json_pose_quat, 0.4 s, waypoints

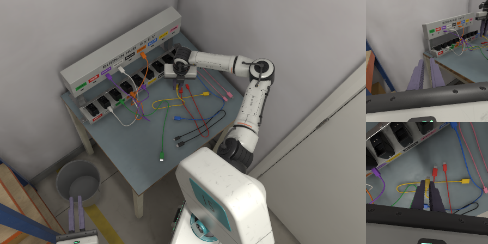R 342 -577 870, 2 -6 -100, -93 -38 0, 12. L 496 43 966, 51 -84 -17, -86 -51 -3, 16. Base. Camera 185 185 2254, 5 -40 -91, -93 -35 10
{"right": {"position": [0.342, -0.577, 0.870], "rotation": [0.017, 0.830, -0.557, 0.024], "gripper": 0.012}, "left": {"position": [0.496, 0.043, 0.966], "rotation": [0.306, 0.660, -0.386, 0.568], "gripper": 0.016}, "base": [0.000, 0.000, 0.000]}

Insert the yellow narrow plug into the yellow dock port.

{"right": {"position": [0.402, -0.564, 0.869], "rotation": [0.011, 0.951, -0.308, 0.034], "gripper": 0.000}, "left": {"rotation": [0.305, 0.659, -0.387, 0.568]}, "base": [0.000, 0.000, 0.001]}
